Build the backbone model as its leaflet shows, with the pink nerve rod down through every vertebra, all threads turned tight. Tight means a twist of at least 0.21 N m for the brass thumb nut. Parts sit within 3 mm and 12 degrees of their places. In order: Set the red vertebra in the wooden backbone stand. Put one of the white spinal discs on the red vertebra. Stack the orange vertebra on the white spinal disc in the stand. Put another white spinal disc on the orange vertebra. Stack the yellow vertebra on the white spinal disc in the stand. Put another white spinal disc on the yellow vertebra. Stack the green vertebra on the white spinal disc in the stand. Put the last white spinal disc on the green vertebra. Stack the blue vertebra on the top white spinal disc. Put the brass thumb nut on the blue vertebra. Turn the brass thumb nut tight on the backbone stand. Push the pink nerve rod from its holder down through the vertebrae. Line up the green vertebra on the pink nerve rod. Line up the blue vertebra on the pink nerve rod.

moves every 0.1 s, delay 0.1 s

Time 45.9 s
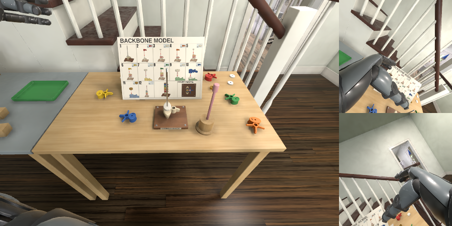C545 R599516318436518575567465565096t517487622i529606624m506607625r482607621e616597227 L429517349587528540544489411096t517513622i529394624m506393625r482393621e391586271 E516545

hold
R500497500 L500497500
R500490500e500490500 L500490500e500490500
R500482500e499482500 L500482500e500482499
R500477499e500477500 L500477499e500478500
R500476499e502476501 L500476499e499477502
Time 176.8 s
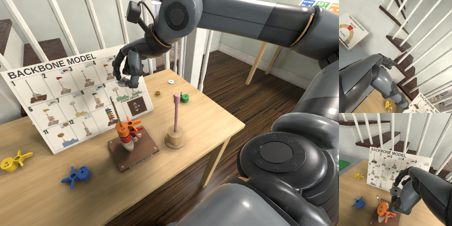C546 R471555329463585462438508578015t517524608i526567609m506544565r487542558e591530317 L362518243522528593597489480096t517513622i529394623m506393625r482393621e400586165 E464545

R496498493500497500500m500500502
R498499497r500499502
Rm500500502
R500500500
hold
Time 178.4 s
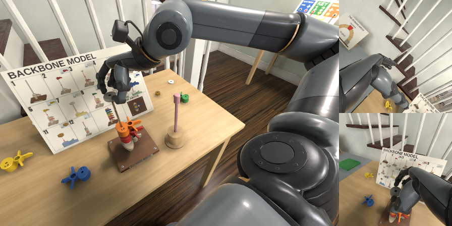C546 R467558320461585464435503576016t518523608i526567609m506544568r487541560e590531319 L362518243522528593597489480096t517513622i529394623m506393625r482393621e400586165 E464545

hold
hold
R501504500
R501509500
R500514500
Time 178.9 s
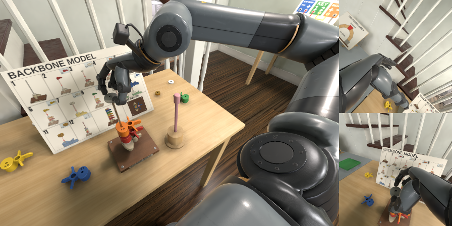C546 R467561320461585464435503576016t518523608i526567609m506544568r487541560e590531319 L362518243522528593597489480096t517513622i529394623m506393625r482393621e400586165 E464545

R500517499
R501522499
R501524499
R501528499
R500530499t499502499m500500501r500500501
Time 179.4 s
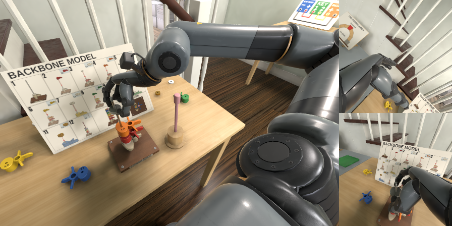C546 R467573320461585464435503576016t518523608i526568609m506544568r487541560e591534319 L362518243522528593597489480096t517513622i529394623m506393625r482393621e400586165 E464545

R501528499e498504502
R501524499m500500499r500500499e499501501
R501518499t500502499i500495498e499504502
R501512499t501503499i500494498m500500498e499505502
R501509499m500500498r500501498e500502501
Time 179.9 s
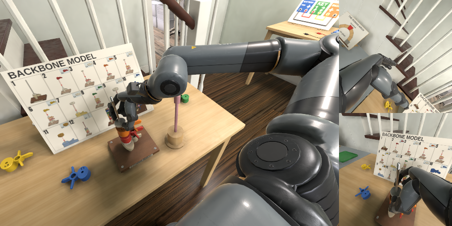C546 R467585320461585464435503576015t517524608i526568609m506544567r487541560e590536320 L362518243522528593597489480096t517513622i529394623m506393625r482393621e400586165 E464545

R501508499t501502499i500496498r500501499
Rt500501500i500498499m500500501r500500501
Rt500499500i500501500r500499501
Rt500498500i500501500
Rt500497500i500502500
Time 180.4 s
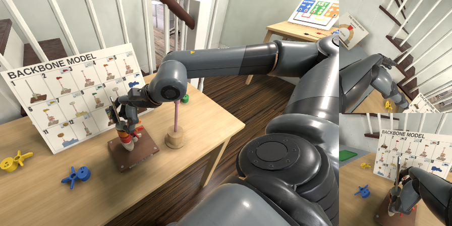C546 R467587320461585464435503576017t517524608i526569609m506544568r487541560e590536321 L362517243522528593597489480096t517513622i529394623m506393625r482393621e400586165 E464545

Rt500497500i500503500
R500500500t500494500i501506500m500500501r500500501
Rm500500504r500499504
Rm500500505r500499505
Rm500500505r500499505
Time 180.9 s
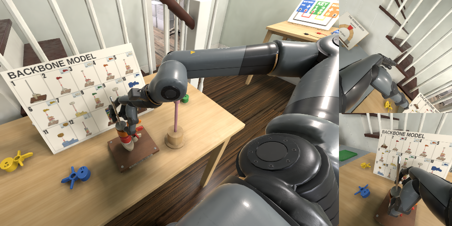C546 R467587320461585464435503576026t517517607i527575609m506544571r487540563e590536321 L362517243522528593597489480096t517513622i529394623m506393625r482393621e400586165 E464545

hold
Rm500500502r500500502
hold
Rm500500501
hold
E502499
E518497
E548493
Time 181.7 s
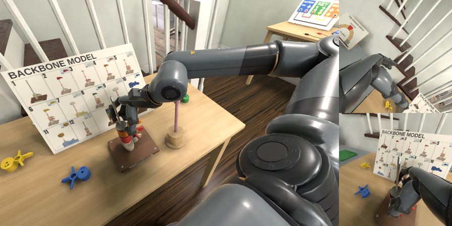C545 R468587321461585464436503577026t517517607i527575609m506544575r487540566e592536319 L362518245524528593597489478096t517513622i529394623m506393625r482393621e399586167 E465545

E581488
E606484
E614482
E603484
E574488
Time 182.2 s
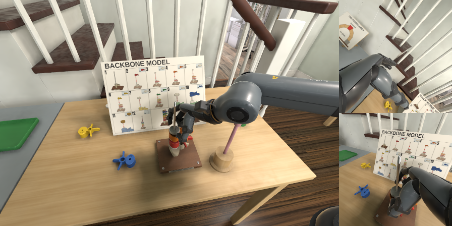C541 R520589325448585489483503599026t517517607i527575609m506544575r487540566e626538262 L390519312567528569573489433096t517513622i529394623m506393625r482393621e383588226 E495541

hold
hold
hold
hold
hold
hold
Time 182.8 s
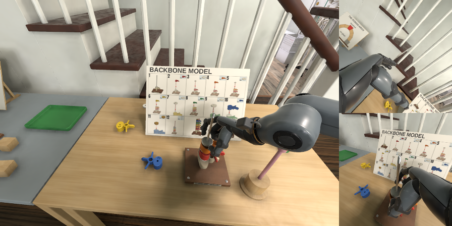C539 R533589322447585496497503600026t517517607i527575609m506544575r487540566e629539245 L403520327576528559563489423096t517513622i529394623m506393625r482393621e384589243 E503539

hold
Lm500501500
Lm500515500r501508501
Lm500547486r503537497
Li500501500m500556466r505563472
Lm500545454r504557453
Lm500520463r502531450
Lr500507470
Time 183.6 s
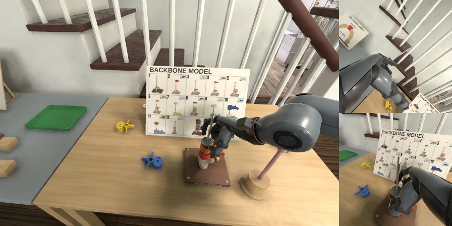C539 R533589322447585496497503600026t517517607i527575609m506544575r487540566e629539245 L403520327576528559563489423072t517513622i529395624m506453587r487458587e384589243 E503539

Lr500499489
Lr500499496
R502497500 L502503502499501501500t500495502i499510502
R506492501498500500500 L505508506498502502500t500489502i498516502r500500499
R512486503497500500500 L509514511496504503500i499514501
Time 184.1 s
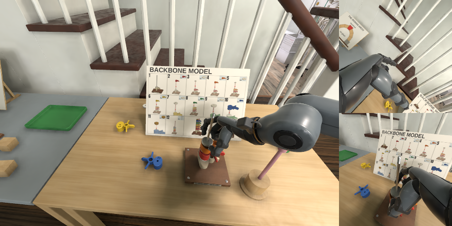C539 R534588322447585496497503600026t517517607i527575609m506544575r487540566e629538243 L404521328576529557562489423066t517511623i528400625m506456576r487459567e384588243 E503539

R519481504497500499500 L514522517494507505500t500493501i500504500
R526477507497501500500 L518530522493509508500t500496500i500502500
R532473511499504501500 L520536525494510509500t500497500
R533473514500509502500 L521539526495510510500
R528476517500514504500 L521541526496509511500t500497500
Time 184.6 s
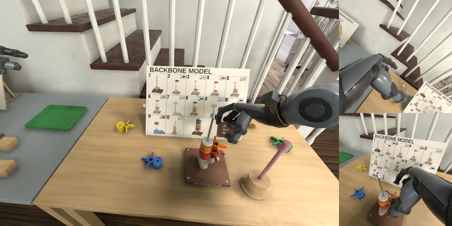C539 R547576326446584495502507600026t517517607i527575609m506544575r487540566e628530233 L413537339579545541551488415050t517500624i527410625m506456576r487460567e383587244 E503539

R523478520501516505500 L521541526497509511500i500502500m500500499
R522479521501517505500 L521541526497509511500t500488501i499512500m500500497r500500498
R521479520501517504500 L521540526497509511500t499500500i500499500m500500499r500501500
R521479520501517504500 L522540526497510511500t500491500i500508500m500500499r500500499
R521479520501518505500 L522541526497510511500t500504499i501493499m500500501r500500501
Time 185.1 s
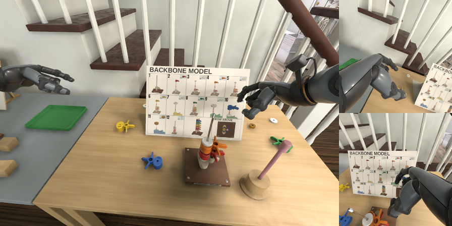C539 R560563337440579514532507595026t517517607i527575609m506544575r487540566e627528231 L425561353574564523537491407041t517494625i527416626m506456574r487460566e383584248 E503539

R522480520501518504500 L521541526497509511500m500500501
R522481518501517504500 L520541525497508510500
R523482517502517504500 L518543524498508509500
R525482517502517503500 L512545521499507508500
R527483516502517503500 L505548517499505506500
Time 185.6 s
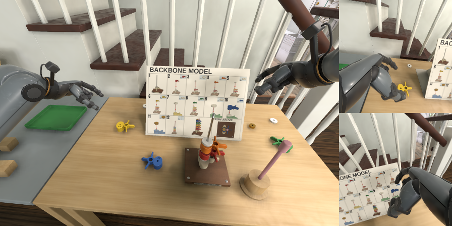C539 R573552348442573536561509579026t517517607i527575609m506544575r487540566e628529234 L435585366563578506521491403046t517496624i527411625m506456575r487460567e385582259 E503539

R527485515503517503500 L499547512500502503500
R528485514503517503500 L495543508500501501500
R528486512503517503500 L494533505500500501500
R528487512503517503500 L496522503
R523489511503514502500 L498512501
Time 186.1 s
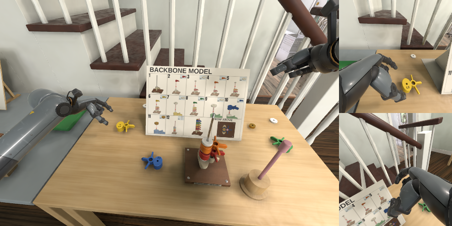C539 R589543357453567557582511556026t517517607i527575609m506544575r487540566e628531237 L434608371559581503518491402047t517496624i527411625m506456575r487460567e388588259 E503539

R516493508502510501500 L499506500
R509496504501506501500
R503498501
L500499500
hold
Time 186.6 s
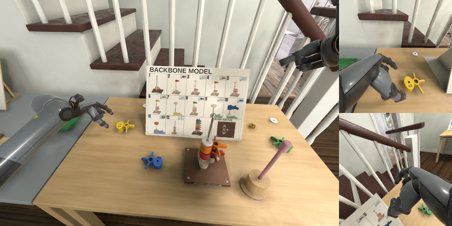C539 R595540360459564565589512545026t517517607i527575609m506544575r487540566e628531240 L433610371559581503518491402047t517496624i527411625m506456575r487460567e388589259 E503539

R500500500
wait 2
L507504500t500496500i500505500
R500500500 L514510501
L518514501t500496500
L519515500501501500500i500504500
L515514500t500493500i499509500m500500498r500500498
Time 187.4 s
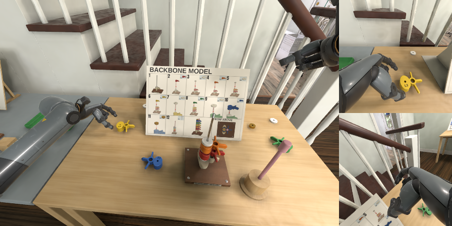C539 R595540360459564565589511545026t517517607i527575609m506544575r487540566e628531240 L440615371559581503518491402041t517493624i527415625m506456575r487460567e390592260 E503539

L509513500t500501500i500501500m500501500r500501500
L504512500t499500500i500498500m500500501r500500501
L502510500t500502500m500500501r500500501
L501506500
hold
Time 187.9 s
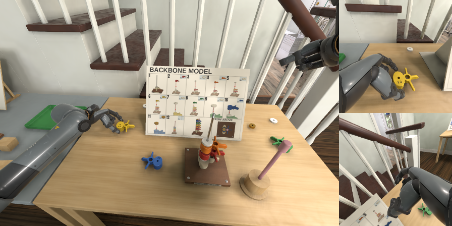C539 R595540360459564565589511545026t517517607i527575609m506544575r487540566e628531240 L443621371559581503517492402038t517491624i527417625m506456575r487460567e392595260 E503539

hold
Lt500498500i500503500
Lt500495500i500506500
hold
Li500505500
Lt500498500i500505500
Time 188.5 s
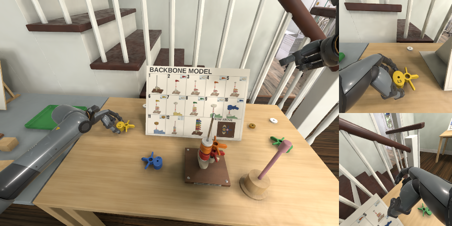C539 R595540360459564565589511545026t517517607i527575609m506544575r487540566e628531240 L443621371559581503517492402032t517487624i526422625m506456575r487460567e392595260 E503539

Lt500498500i500505500
Lt500497500i500504500
Lt500496500i500499500
Lt500495499i500504499r500500499
Lt500490498i499510498m500500497r500500497
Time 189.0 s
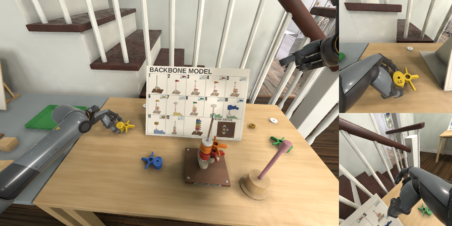C539 R595540360459564565589511545026t517517607i527575609m506544575r487540566e628531240 L443621371559581503517492402028t517485624i526425625m506456575r487460567e392595260 E503539

Lt501486498i499517497
Li499515497m500500497r500500497
Lt502484498i499516497m500500497r500500497
Lm500500497r500500497
Lm500500497r500500497
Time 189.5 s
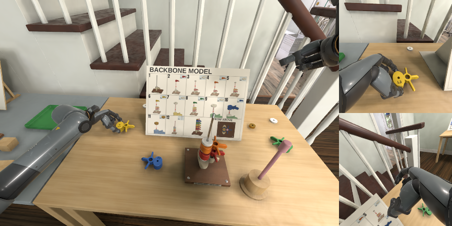C539 R595540360459564565589511545026t517517607i527575609m506544575r487540566e628531240 L443621371559581503517492402026t516484623i526427625m506456571r487460562e392595260 E503539

L500499500t503484498m500500497r500500497
L500495500
L500489500m500500497r500499497
L500482500
L500477500m500500497
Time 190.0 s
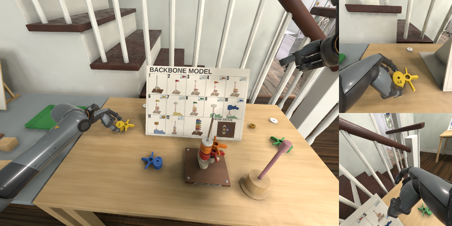C539 R595540360459564565589511545026t517517607i527575609m506544575r487540566e628531240 L443618371559581503517492402026t516484623i526427625m506456566r487459558e392594260 E503539

L500477500e495489504
L500481500m500499498r500499499
L500489499
hold
hold
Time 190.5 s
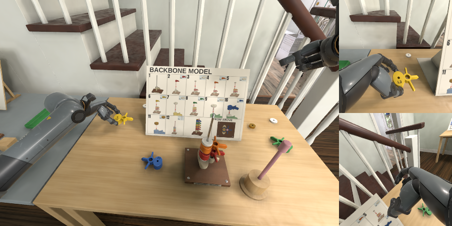C539 R595540360459564565589511545026t517517607i527575609m506544575r487540566e628531240 L443609371559581504517492402026t516484623i526427625m506455563r487458557e390590262 E503539

hold
L500500501e505507502
L500499501e515521503
Le524530504
Le528531505
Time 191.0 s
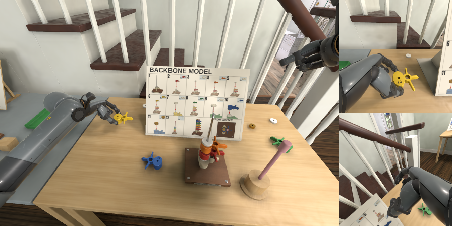C539 R595540360459564565589511545026t517517607i527575609m506544575r487540566e628531240 L443609371559581503517492402026t516484623i526427625m506455563r487458556e396598263 E503539

L500500500e530529506
L500499500e532526507
Le534523508
L500499500e535520509
L500499501t504484497r500499500e536517510
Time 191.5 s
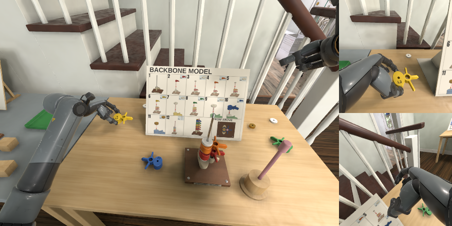C539 R595540360459564565589511545026t517517607i527575609m506544575r487540566e628531240 L443609371559581503517491402026t516484624i526427625m506455563r487458556e414612266 E503539

L500499501500499501500e537513510
Le538510510
Le529506508
L500500500
hold
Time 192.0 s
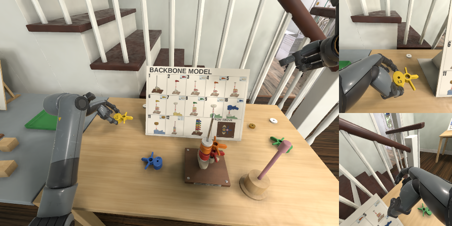C539 R595541360459564565589512545026t517517607i527575609m506544575r487540566e628531240 L444609371559581503518491402026t517484623i526427625m506455563r486457556e430617270 E503539

hold
hold
hold
Le489499497
Le474495492
Le465491490
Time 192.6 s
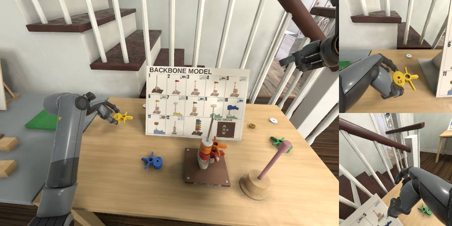C539 R595540360459564565589512545026t517517607i527575609m506544575r487540566e628531240 L443609371558581503518491402026t517484623i526427625m506455563r486457556e424616269 E503539

L500500499e463487490
Le464484490
L501500499500501499500e466481491
Le467479492
L500500500e468476493
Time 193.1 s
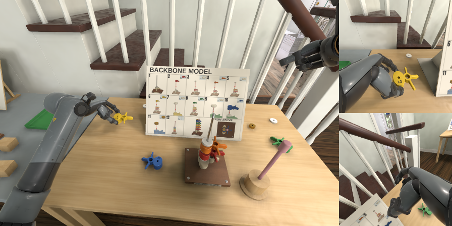C539 R595540360459564565589512545026t517517607i527575609m506544575r487540566e628532240 L444609371558581503517491402026t517484623i526427625m506455563r486457556e405606264 E503539

Le470473494
L500500499e476475495
Le487486497
hold
hold
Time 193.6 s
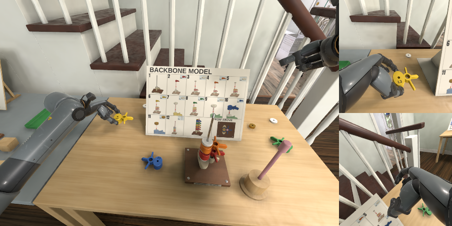C539 R595540360459564565589511545026t517517607i527575609m506544575r487540566e628532240 L444609371558581503517492402026t517484623i526427625m506455563r486457556e394596262 E503539

hold
L503494499
L506486497
L511475496
L515467494
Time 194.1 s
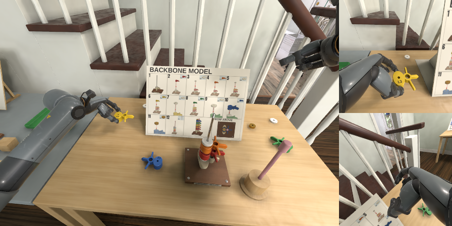C539 R595540360459564565589511545026t517517607i527575609m506544575r487540566e628531240 L446603370559581504517492402026t517484623i526427625m506455563r486457556e394595264 E503539

L519459493499501500500
L521455492t502484498i499516496
L523453491500501500500
L525455490500501500500
L528458488500502500500
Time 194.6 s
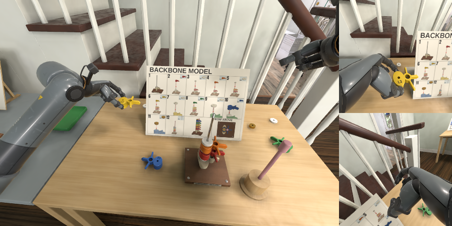C539 R595540360459564565589511545026t517517607i527575609m506544575r487540566e628531240 L458578366559581503516491402026t517484624i526427625m506455563r486457556e395588274 E503539

L532462485500502500500
L536467482500502500500
L539472481500503500500
L542478478500504500500
L544483477500504499500
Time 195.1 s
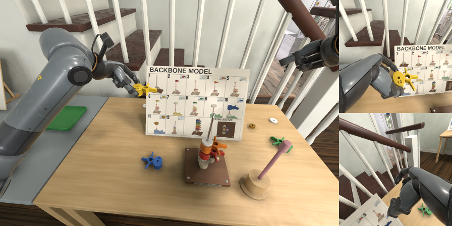C539 R595540360459564565589511545026t517517607i527575609m506544575r487540566e628531240 L479561356558581500512492401026t517484624i526427625m506455563r486457556e401580286 E503539

L544487476500503499500
L545490475499503500500
L545492475500504500500
L545492475500504500500
L545492475500504500500
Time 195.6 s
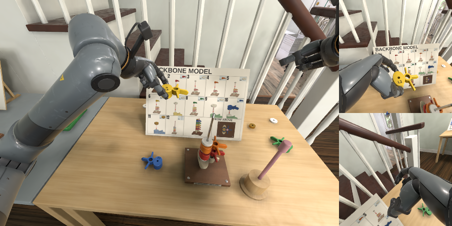C539 R595540360459564565589511545026t517517607i527575609m506544575r487540566e628531240 L504556342558581496505491401026t517484624i526427625m506455563r486457556e412576297 E503539

L544492475500504499500
L540493477500503499500
L534494481500502500500
L523496487500502500500
L514497492
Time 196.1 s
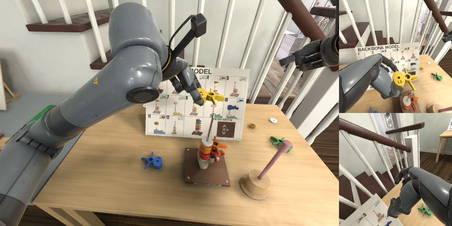C539 R595540360459564565589512545026t517517607i527575609m506544575r487540566e628532240 L524552331558581493500491400026t517484624i526427625m506455563r486457556e426570305 E503539

L507498496
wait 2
L500499500
hold
L500500499
hold
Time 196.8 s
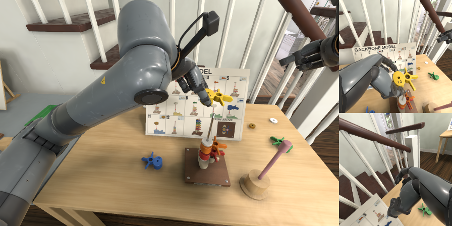C539 R595540360459564565589512545026t517517607i527575609m506544575r487540566e628531240 L526552330558581493500491400026t517484624i526427625m506455563r486457556e427569306 E503539

hold
L504502495
L507504489
L509505486500500499500
L509505486
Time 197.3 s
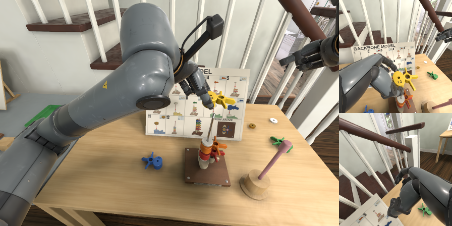C539 R595540360459564565589511545026t517517607i527575609m506544575r487540566e628531240 L528553327558581493500492400026t517484624i526427625m506455563r486457556e429570306 E503539

L506506491
L503506496
L501506499e496501499
L500506500
L499506500
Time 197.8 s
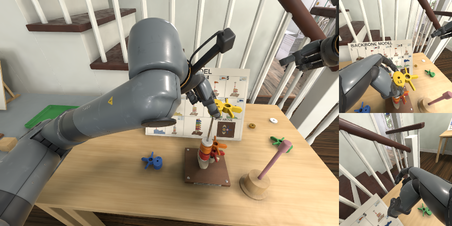C539 R595540360459564565589512545026t517517607i527575609m506544575r487540566e628532240 L531556323559580493500491400026t517484624i526427625m506455563r486457556e429571306 E503539

L500505500
L500503500
hold
hold
L500503499
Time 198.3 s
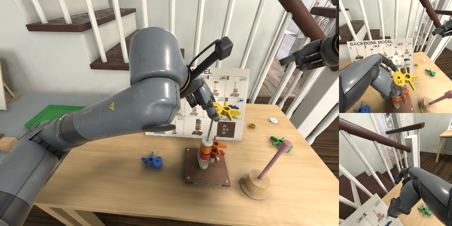C539 R595540360459564565589512545026t517517607i527575609m506544575r487540566e628531240 L531558323559580493500491400026t517484624i526427625m506455563r486457556e428572306 E503539

L500507499
L499509499
L499510499
L500510499
L500514499
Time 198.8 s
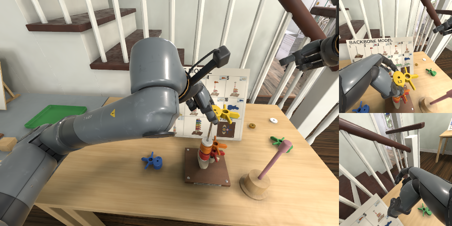C539 R595540360459564565589511545026t517517607i527575609m506544575r487540566e628531240 L531561324560580494500492400026t518484624i526427625m506455563r486457556e427574305 E503539

L501519500t500485497
L501521500
L500525499
L500525499500499500500
L500524499
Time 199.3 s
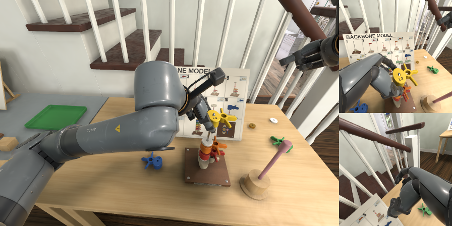C539 R595540360459564565589512545026t517517607i527575609m506544575r487540566e628531239 L531572323559581493500491400025t516483623i526427625m506455563r486457556e424580301 E503539

L500523499500499500500
L500519499500499500500
L500514499
L500510499
L500507499
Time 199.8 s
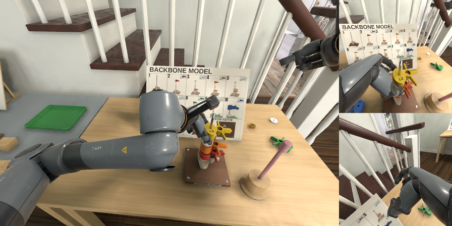C539 R595540360459564565589512545026t517517607i527575609m506544575r487540566e628531240 L531582323559581494502491400025t516482623i526427625m506455563r486457556e422585298 E503539

L500504499
hold
hold
hold
Lt502487499i499514498
Lt502496501i500502501m500501502
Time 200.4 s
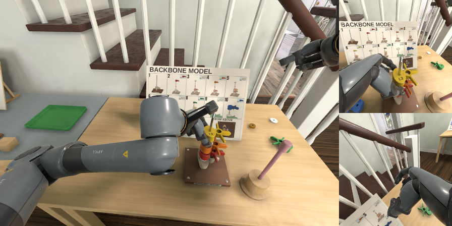C539 R595540360459564565589512545026t517517607i527575609m506544575r487540566e628531240 L531584323559581494502491400025t516482623i526427625m506455563r486457556e422585298 E503539

Lt501509502i501485502m500501505r500501503
Lt500523500i502475500m500500506r500501505
Lt500528498i503473498m500500506r500502508
Lt500522497m500500506r500502507
Lt500512498i501491498m500500505r500501506
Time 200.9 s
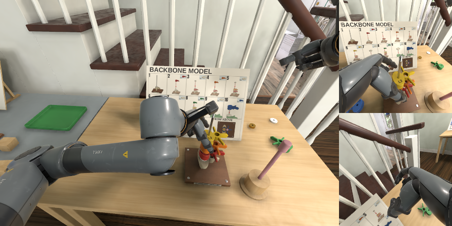C539 R595540360459564565589512545026t517517607i527575609m506544575r487540566e628531240 L531584323559581494502492400064t517508623i529399625m506456571r487459564e422585298 E503539

Lt500505499m500500504r500501503
hold
hold
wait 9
L500500500500496500500t500495501i499505501
L500500499500492500500t500490502i499511501e505498503
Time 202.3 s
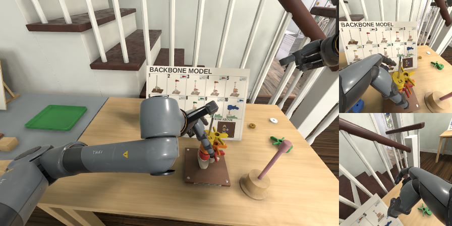C539 R595540360459564565589511545026t517517607i527575609m506544575r487540566e628531240 L531584323559581495503492400070t517512622i529395624m506456575r487460567e422585298 E503539

L500501499500491500500t500488502i499511501
L500501499500490500500t500486501i499512500
L500501498500490500500t500489500i499511500
L500501499500490500500t500491500i500504500
L500501499499491500500t500497500i500504500
